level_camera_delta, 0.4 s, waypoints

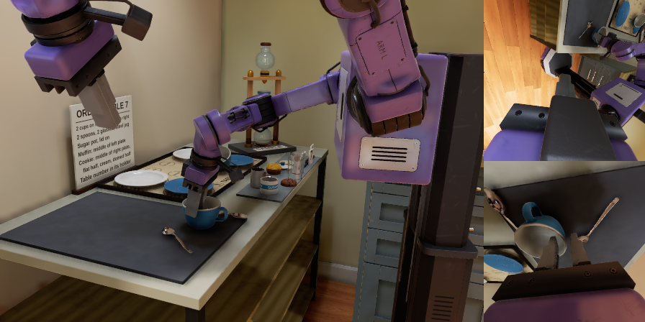R -106 389 983, -21 96 18, -33 11 -94, 26. L -172 97 553, 15 85 51, 35 -53 77, 0. Base. Camera 464, 1 26 96, 100 -2 0

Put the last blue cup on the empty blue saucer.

R499509501500500500500 L500500500500500500501 B500500500
